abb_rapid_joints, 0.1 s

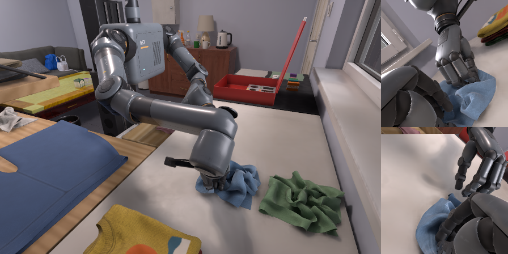R joints 42 54 -17 50 93 -103 -100, 561 -451 776, 0 3 -100, -9 100 3, 0, tips 17 44 120, 24 57 123, 6 57 123, -13 53 121. L joints 56 -4 -72 68 5 -39 58, 542 -328 806, 26 -32 -91, -63 66 -41, 16, tips 17 -30 124, 25 -63 125, 6 -63 125, -14 -63 121. Torso joints 554. Base. Camera 670 -877 1199, -32 82 -47, 93 37 0
T_ROB_R: MoveAbsJ [41.8,53.5,-17.2,50.4,93.3,-102.7,-99.8], vmax, fine, tool0;
T_ROB_R: g_MoveTo 0.0;
T_ROB_R: Set_thumb [16.5,44.5,120.2];
T_ROB_R: Set_index [24.4,56.6,123.4];
T_ROB_R: Set_middle [5.6,57.4,123.2];
T_ROB_R: Set_ring [-13.1,53.5,121.2];
T_ROB_L: MoveAbsJ [56.1,-3.9,-71.6,67.9,4.7,-38.6,57.5], vmax, fine, tool0;
T_ROB_L: g_MoveTo 16.1;
T_ROB_L: Set_thumb [17.3,-30.3,123.8];
T_ROB_L: Set_index [25.0,-63.3,124.8];
T_ROB_L: Set_middle [5.6,-62.6,124.8];
T_ROB_L: Set_ring [-14.0,-63.1,120.8];
Set_torso [553.8];
Set_base [0.0,0.0,0.0];

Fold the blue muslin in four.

T_ROB_R: MoveAbsJ [42.2,53.1,-17.6,49.2,92.8,-102.5,-100.4], vmax, fine, tool0;
T_ROB_R: Set_thumb [21.7,69.3,106.3];
T_ROB_R: Set_index [23.4,39.1,115.5];
T_ROB_R: Set_middle [5.6,48.6,119.9];
T_ROB_R: Set_ring [-13.3,53.4,121.3];
T_ROB_L: MoveAbsJ [57.5,-4.3,-73.3,65.3,4.9,-36.7,59.7], vmax, fine, tool0;
T_ROB_L: g_MoveTo 16.5;
T_ROB_L: Set_thumb [17.1,-29.6,123.8];
T_ROB_L: Set_index [25.1,-64.1,124.8];
T_ROB_L: Set_middle [5.6,-63.0,124.9];
T_ROB_L: Set_ring [-14.1,-63.0,120.8];
